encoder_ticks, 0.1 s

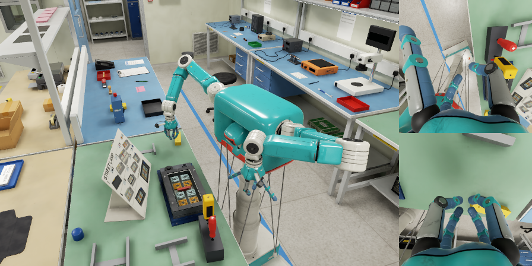R joints 67 109 -103 132 -100 52 -3, 247 -471 95, -1 0 -100, -76 -65 1, 17, tips 0 -15 123, 16 0 123, 0 15 123, -15 0 123. L joints 109 98 -92 134 -66 86 75, 301 337 311, -1 0 -100, 94 34 -1, 22, tips 0 18 123, 95 0 110, 0 -18 124, -96 0 108. Torso joints 530. Base. Camera 871 940 1071, -43 -73 -53, -86 52 -3
2810,3293,880,3545,914,2643,2010,17,0,-15,123,16,0,123,0,15,123,-15,0,123,3284,3164,1003,3573,1297,3025,2898,22,0,18,123,95,0,110,0,-18,124,-96,0,108,530,0,0,2048

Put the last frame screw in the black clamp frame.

2764,3388,854,3516,953,2582,2013,17,0,-15,123,16,0,124,0,15,124,-16,0,123,3285,3164,1003,3574,1297,3025,2898,22,0,17,123,97,0,108,0,-18,124,-96,0,109,530,0,0,2048
